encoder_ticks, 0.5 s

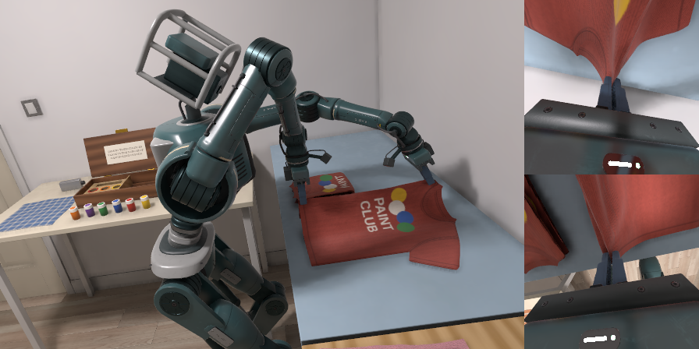R joints 142 -11 -129 116 -40 37 80, 295 35 898, 1 0 -100, 2 -100 0, 5. L joints 98 3 -114 46 -86 60 -132, 686 50 900, 43 0 -90, -2 100 -1, 4. Torso joints 329. Base. Camera 241 -934 1408, -6 92 -39, 99 0 -15
3665,1926,575,3366,1595,2474,2958,5,3164,2077,748,2576,1072,2734,541,4,329,0,0,2048

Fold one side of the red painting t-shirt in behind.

3657,1916,568,3366,1588,2461,2963,7,3156,2076,743,2574,1070,2726,544,3,340,0,0,2048
